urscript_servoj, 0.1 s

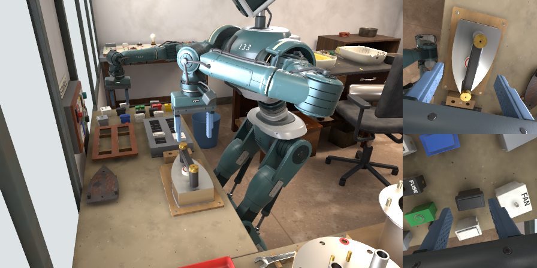R joints 69 57 -67 80 -103 92 -62, 516 -398 66, 2 -1 -100, 99 -14 2, 53. L joints 100 66 -87 114 99 -100 -48, 399 297 195, 0 0 -100, 99 -11 0, 75. Torso joints 348. Base. Camera 649 979 560, -33 -83 -45, -93 37 0
servoj([1.2036, 0.9974, -1.1741, 1.3897, -1.7937, 1.6059, -1.0838]) # right
rq_move(131) # right
servoj([1.7467, 1.1590, -1.5105, 1.9953, 1.7246, -1.7442, -0.8324]) # left
rq_move(82) # left
set_torso([0.348])
set_base([0.000, 0.000, 0.0000])

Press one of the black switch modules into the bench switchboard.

servoj([1.1838, 0.9906, -1.1793, 1.3769, -1.8022, 1.5803, -1.0717]) # right
set_base([0.000, 0.000, -0.0002])
